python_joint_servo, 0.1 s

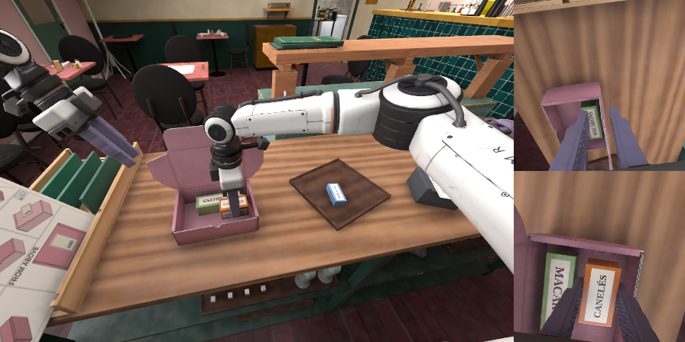R joints 97 11 -106 78 100 -77 -25, 498 -26 74, 0 0 -100, -100 0 0, 43. L joints 96 35 -85 53 113 -92 -68, 598 216 215, -1 -42 -91, 100 0 -1, 30. Torso joints 341. Base. Head -12 42. Camera 152 -18 517, 73 -16 -67, -21 -98 0
right.servo_j([1.689, 0.194, -1.848, 1.363, 1.741, -1.351, -0.443])
right.gripper.move(0.043)
left.servo_j([1.684, 0.606, -1.486, 0.931, 1.972, -1.602, -1.192])
left.gripper.move(0.030)
torso.move(0.341)
base.move(0.000, 0.000, 0.000)
head.move(-0.211, 0.734)

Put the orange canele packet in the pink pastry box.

right.servo_j([1.654, 0.184, -1.883, 1.351, 1.720, -1.302, -0.443])
right.gripper.move(0.042)
left.servo_j([1.692, 0.602, -1.485, 0.923, 1.974, -1.612, -1.191])
torso.move(0.336)
